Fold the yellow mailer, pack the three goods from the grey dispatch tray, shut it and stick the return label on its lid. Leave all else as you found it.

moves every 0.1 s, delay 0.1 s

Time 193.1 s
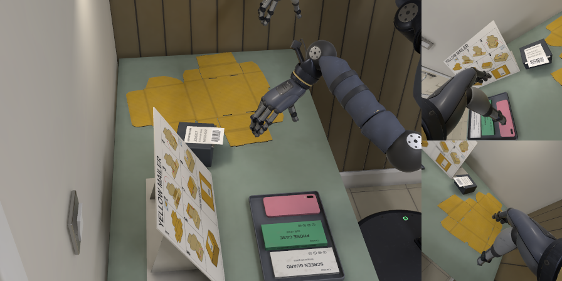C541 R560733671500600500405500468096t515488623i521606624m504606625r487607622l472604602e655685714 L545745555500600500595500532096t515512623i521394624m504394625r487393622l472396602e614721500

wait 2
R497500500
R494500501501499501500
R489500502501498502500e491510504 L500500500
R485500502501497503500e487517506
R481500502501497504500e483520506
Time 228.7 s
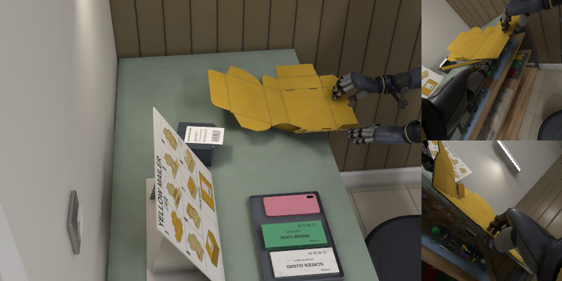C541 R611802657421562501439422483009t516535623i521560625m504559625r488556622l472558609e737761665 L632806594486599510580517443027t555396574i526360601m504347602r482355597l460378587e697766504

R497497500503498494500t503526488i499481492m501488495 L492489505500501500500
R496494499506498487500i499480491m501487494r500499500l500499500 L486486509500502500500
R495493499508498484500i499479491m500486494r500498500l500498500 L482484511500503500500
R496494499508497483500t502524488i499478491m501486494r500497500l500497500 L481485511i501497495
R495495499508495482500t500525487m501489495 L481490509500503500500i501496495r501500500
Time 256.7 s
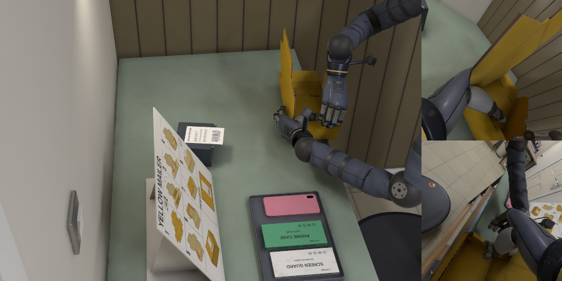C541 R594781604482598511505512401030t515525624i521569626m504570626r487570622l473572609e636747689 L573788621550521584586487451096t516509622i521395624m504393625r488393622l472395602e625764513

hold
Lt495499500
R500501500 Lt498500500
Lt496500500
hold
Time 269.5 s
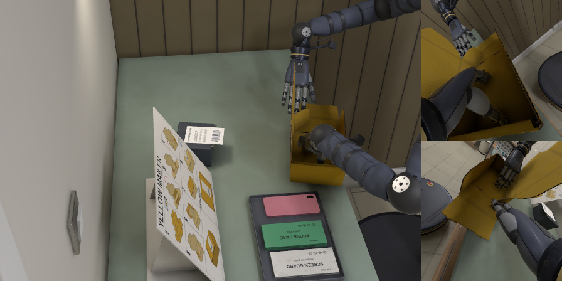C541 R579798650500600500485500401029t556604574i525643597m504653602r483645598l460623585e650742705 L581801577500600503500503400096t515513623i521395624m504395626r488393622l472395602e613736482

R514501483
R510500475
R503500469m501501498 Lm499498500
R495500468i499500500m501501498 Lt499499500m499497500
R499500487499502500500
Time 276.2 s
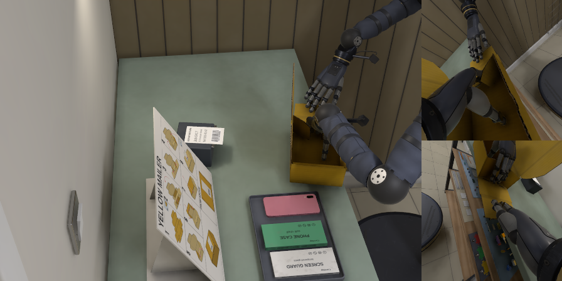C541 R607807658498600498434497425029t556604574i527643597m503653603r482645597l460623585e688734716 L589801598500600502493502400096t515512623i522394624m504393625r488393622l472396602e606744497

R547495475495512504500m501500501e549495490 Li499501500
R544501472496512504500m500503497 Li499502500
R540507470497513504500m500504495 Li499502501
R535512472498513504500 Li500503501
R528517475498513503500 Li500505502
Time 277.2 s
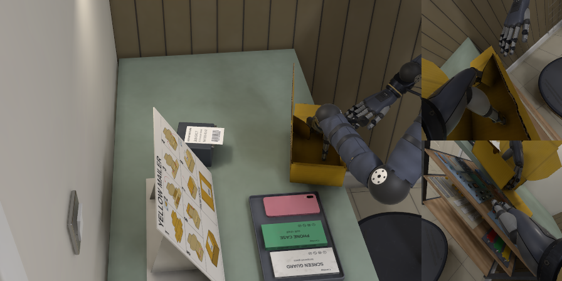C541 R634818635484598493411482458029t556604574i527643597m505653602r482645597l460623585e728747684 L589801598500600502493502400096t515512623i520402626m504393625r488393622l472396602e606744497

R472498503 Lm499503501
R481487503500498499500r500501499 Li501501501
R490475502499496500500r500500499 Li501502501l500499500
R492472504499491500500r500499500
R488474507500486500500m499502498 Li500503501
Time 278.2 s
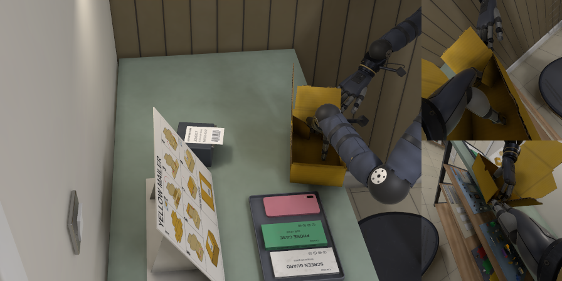C541 R617801638488599489429483432028t556604574i526640600m504654602r482644597l460623585e699741709 L589801598500600503493503400096t515513623i521404627m504394625r488393622l472397603e606744497

R485501527499487500500i501504495 Ll499498498
R484506537499488500500i502504494e480475518 Lt500498500i500499500
R486506537499490500500e487482511 L500504500499500499500
R495500529499496500500i501501498m500499502 L500501497506500499500t500497500i500501500
R505495522499502501500m500501500 L500497494513500499500t500496501l499497498
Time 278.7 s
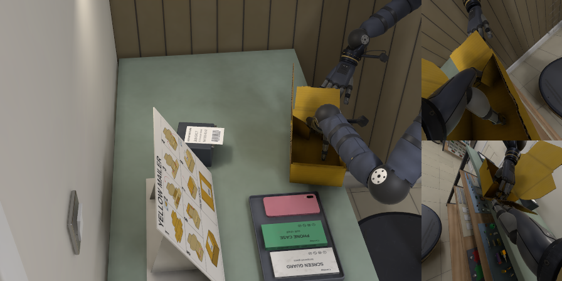C541 R609801651491599486446483417029t556604574i527643598m504653602r482644597l460623585e687730719 L589801598500600503493503400096t515512622i521401626m504394625r488393622l472397603e607744497

R512493518499504501500i500499500 L500495493517500499500t500496501i500501500m500499500l499496498
R513493517499504500500i500499500 L499495493518500499500i500501501
R512494517499505500500i500503496 L498495494519500498500i500502500m500498499
R511494518499505501500 L497496495519500498500i500503500
R511494518499505501500i500505494 L498496495519500499500i500502500l499499499
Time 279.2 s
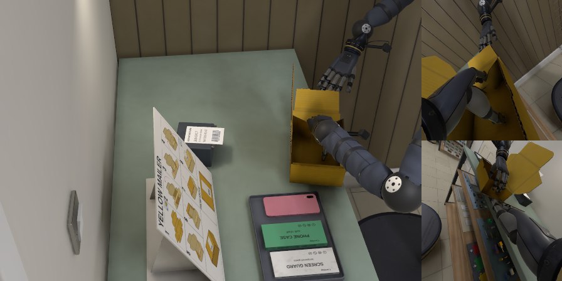C541 R614798661488598484442481421027t556604574i527638603m504654602r482644597l460623585e692718723 L589797596502596530493530405096t515510623i521402626m504395626r488393622l472394601e613742488

R510494517499504500500 L498495494517500499500i500503501l499500500
R507496510 L497490490503500500500l500501501
R502499504500501500500 L496486486488500501500e481472488
Ri500499500 L494490481479500502500t499502500i501499500
Ri500503496 L494500477477500501500t500504500i501497499
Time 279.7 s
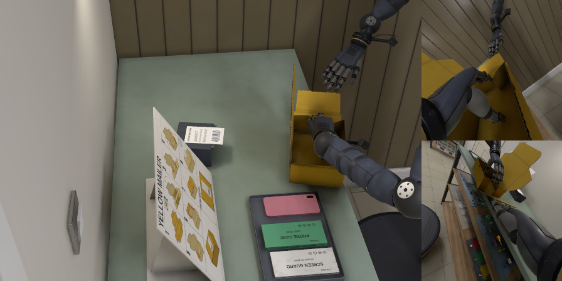C541 R618796668487598484437479425028t556604574i526641601m504654602r482644597l460623585e695709726 L587791591503592538493539408093t515508623i520406627m504394625r488393622l471396602e615738482

L494508474477500501500i500491498
L493512474478500501500i500491498
L495509483486500501500
Li500496499
Ri500499500 L500500500499500500500
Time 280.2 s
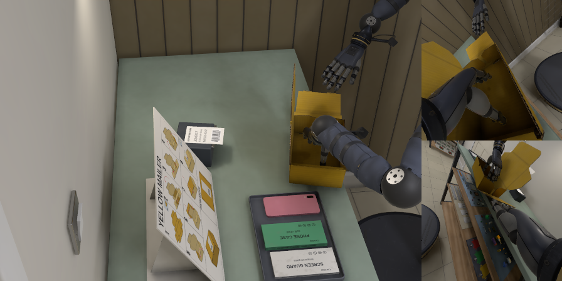C541 R618796668487598484437479425028t556604574i526641600m504654602r482644597l460623585e695709726 L584795578500600502493502400096t515512623i521396625m504394625r488393622l472395602e608730482

Ri501503496
hold
Ri501504495
Rt510492505i499498502m500497503r500500501
Rt523468520i497487512m500487511r501495506l500499501
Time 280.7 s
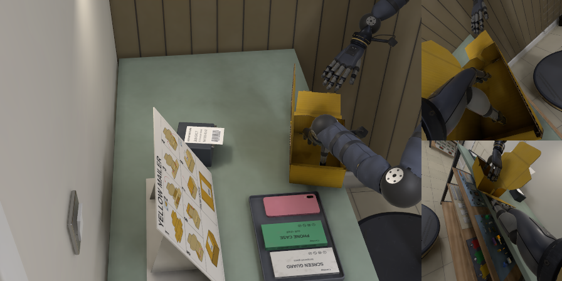C541 R618796668487598484437479425028t556604574i527641601m504654602r482644597l460623585e695709726 L584795578500600501493501400096t515512623i521394624m504394625r488393622l472395602e608730482

Rt514438538i496479516m500470519r502485514l503496505
Rt481414545i496471518m500465519r504476517l507490511
Rt442412531m500468512r504469518l509487513
Rt449442513i498486506m500480505l508486511
Rt465469499r501486506
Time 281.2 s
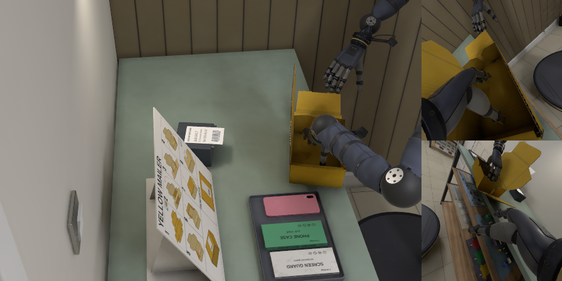C541 R618796668487598484437479425080t552518624i522611622m504616624r486621616l467614595e695709726 L584795578500600501493501400096t515512623i521394624m504394625r488393622l472395602e608730482

Rl502497503
Rt493496498l502497502
R496501496496499503500t496505501i500494502m500495500r500495500l501496503
R489502489489498508500e514533488
R483503485483497513500m500495500r500495500e521553477
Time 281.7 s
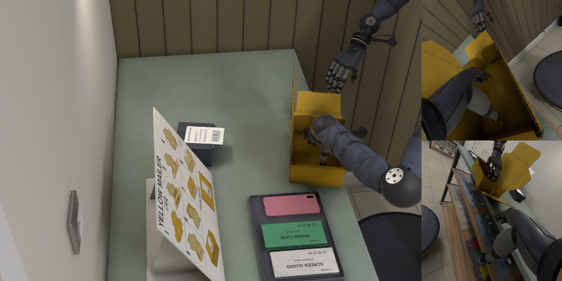C541 R617796667485597482438477425096t516489623i521604624m504606625r487606622l472604602e696710725 L584795578500600501493501400096t515512623i521394624m504394625r488393622l472395602e608730482

R482503485481497515500t500504501m499500500r500497500l500497501
R481503484481497515500t500508501i500497500m499500500
R481505483482497514500t500502500i501500500m500499500
R484504486486498511500t500505501i500498500m500497500
R492502493493499506500t500496499i500502499l501498501
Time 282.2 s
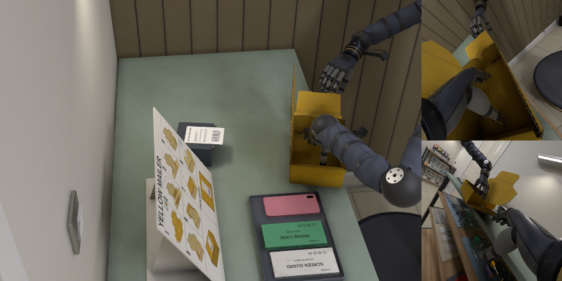C541 R607797658464580451453439436086t515499625i521598626m504602625r487600622l472599605e703739709 L584795578500600501493501400096t515512623i521394624m504394625r488393622l472395602e608730482

hold
Ri500502500
Rt500498500
hold
R499501499 L500501499
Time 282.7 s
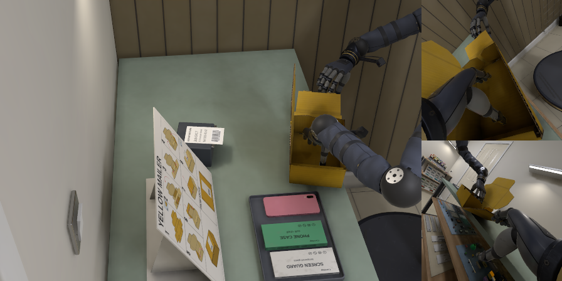C541 R605797656461574446457433440090t515495624i521600625m504599625r487600622l473597606e702744705 L584795578500600501493501400096t515512623i521394624m504394625r488393622l472395602e608730482

R494505495499498500500 L500506498
R490511492498495501500 L500513497
R487514491498494501500 L499516496500501500500
R487512490498494501500 L499516496
R490499487499494501500 L500510497500501500500
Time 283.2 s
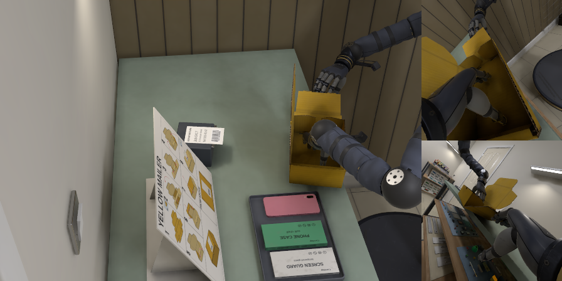C541 R602801653463573442461431439090t515494625i521600626m504599625r487600622l473597606e696749702 L584799577500600501492501400096t515512623i521394624m504394625r488393622l472395602e609732482

R494486485499493501500e487498506
R495479485500493500500
R494478485500493500500
R494477485499493500500 Lm501499501
R494477484499493500500
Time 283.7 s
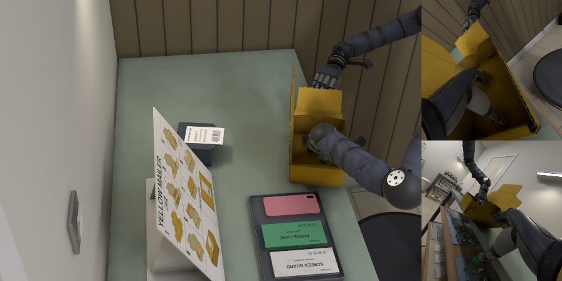C541 R598795645470572437469430435089t515494625i521600626m504599625r487600622l473597606e689750704 L583801576500600502492502400096t515512623i521394624m503394625r488393622l472395602e609732482

R494478484500493500500m501501500
R494479484499493501500
R492483479498491501500 Lm501499501
R490489473497489501500m500501500
R489492470496488500500m499500500e469509488 Lt499500500
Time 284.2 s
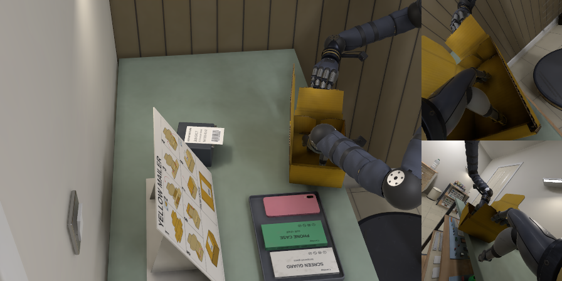C541 R595783634480570431481428433089t515494625i521598626m505599625r487600622l473597606e677751703 L583801576500600503492503400096t515512623i521394624m504394625r488393622l472395602e609732482

R490493470497489500500i500502499e470508487
R492498472498493500500e478508487
R495504473e488509487 Lt499501500
R496507474e492509487
R497509475501500500500e493508488 Lm501499501
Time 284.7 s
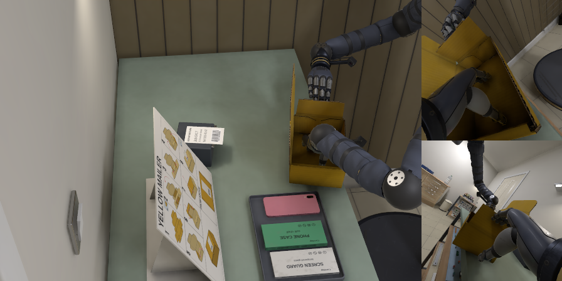C541 R591782621489567426490426434090t515494625i521600625m504599625r487600622l473597606e668754698 L583801576500600503492503400096t515512623i521394624m504394625r488393622l472395602e609732482

R497515480506500500500i500499500
R497520486512500499500m501502500
R498514495518501497500
R500504501522500497500
R500498503524500497500 Lm501499500
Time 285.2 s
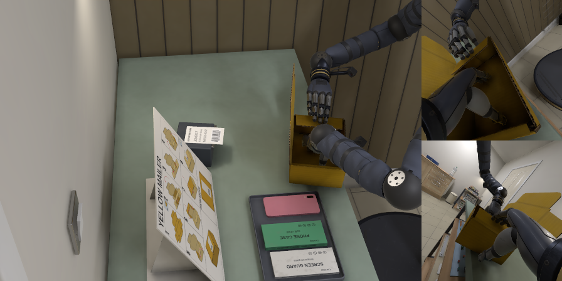C541 R590789612491577437488437423090t515494625i521599625m504600625r487600622l473597606e663755696 L583801576500600503492503400096t515512623i521394624m504394626r488393622l472395602e610732482

R500498503522500496500i500499501
R500499503514500497500
hold
R500501501501500500500m500498501
Ri501498501 Lt500501499
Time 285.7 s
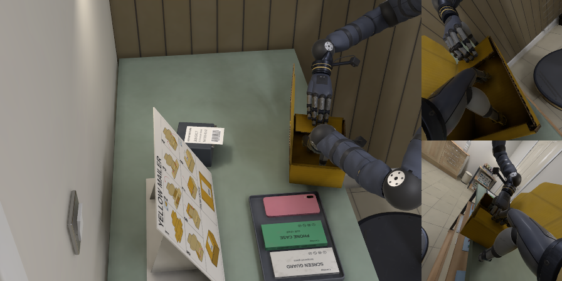C541 R590789614495593463486463408091t515494625i521600625m504601625r487600622l473597606e655747702 L583801576500600503492503400096t515512623i521394624m504393625r488393622l472395602e610732482

Rm500498501
Rm500497500 Lt500500499
Rt500502500i500497500r500497500l500489503 Lt500499500
R499503498504500499500t500504500m500496500r500495500l500485504 Lt500498501m501500500
R499505497507500499500i500497499m500496500l500487503 Lt500497501
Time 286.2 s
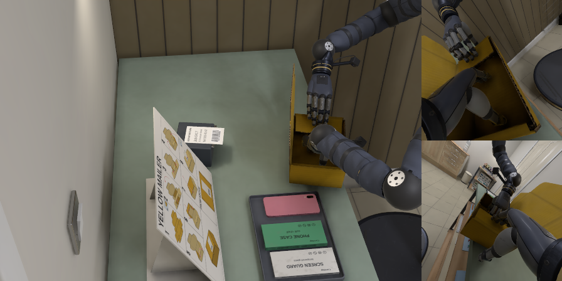C541 R590789614494593463486462408089t515495625i521599626m504599626r487600622l473595606e655747703 L583801576500600503492503400096t515512622i521394624m504393625r488393622l472395602e610732482

R499506497509500499500t500504500i500502500m500501500r500495500l500492501e487494500 Lt500496501
R499507497510500499500t500504500i500503500r500495500l500495500 Lt500495501
R499506498509500498500r500495500l500496500 Lt500494502
R500505499508500498500t500503500r500501500l500495500
R500504501508500499500t500503500r500502500l500495500 Lt500496500m501501501
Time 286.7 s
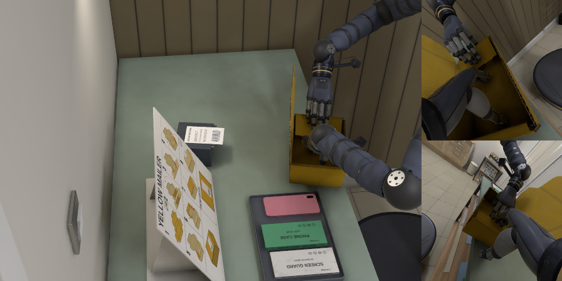C541 R590791613496597476485476404083t515501625i521600626m504599625r487592621l472579609e650744702 L583801576500600502492502400096t515511623i521394624m504392625r488393622l472395602e609732482

R500504501508500499500t500503500l500501500 Lt500497500
R499505501508500498500t500503500l500501500 Lm501502501
R499506501508500498500t500503500 Lt500496501
R500505500508500498500t500503500
R500504500507500498500t500503500
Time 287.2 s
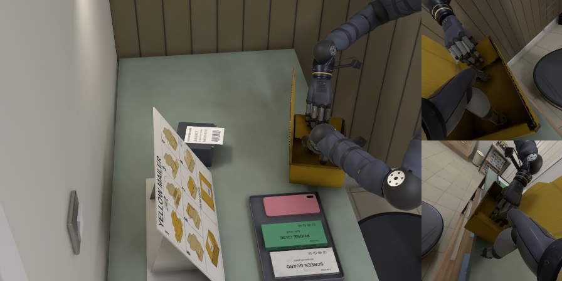C541 R590793614498599489485489402079t515505625i521600626m504600625r487594621l473580609e645743700 L583801576500600502492502400096t515511622i521394624m504393625r488393622l472395602e609732482

R500504501505500498500t500503500 Lm501502501
Rt500503500 Lt501496501m501502502
Rt500503500 Lm501503502
R500503502
Rt500502500
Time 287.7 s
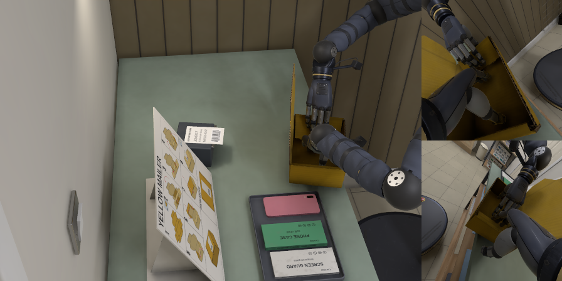C541 R590794614499600496485496401074t515510625i521600626m504599625r487594621l472580609e643743699 L583801576500600503492503400096t516510623i521394624m504393626r488393622l472395602e609732482

Rt500503500 L501504500
R500503502 L501492500
L502478501
R500503502t500502500 L501467502t500502500m500500499
L501465501t499504500m499498499
R500503502t500502500 L501465500m499498499
